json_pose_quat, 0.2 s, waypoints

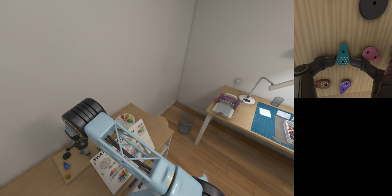R 604 593 814, 7 5 -100, 84 54 8, 36, tips 0 -31 158, 30 125 157, 0 28 160, -30 125 157. Base. Camera 24 188 1757, 77 -15 -63, -19 -98 0
{"arm": {"position": [0.604, 0.593, 0.814], "rotation": [0.017, 0.479, 0.877, 0.039], "gripper": 0.036, "thumb": [0.000, -0.031, 0.158], "index": [0.030, 0.125, 0.157], "middle": [0.000, 0.028, 0.160], "ring": [-0.030, 0.125, 0.157]}, "base": [0.000, 0.000, 0.000]}

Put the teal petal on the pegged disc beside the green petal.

{"arm": {"position": [0.604, 0.592, 0.814], "gripper": 0.027, "thumb": [0.000, -0.027, 0.158], "middle": [0.000, 0.025, 0.160], "ring": [-0.030, 0.124, 0.157]}}
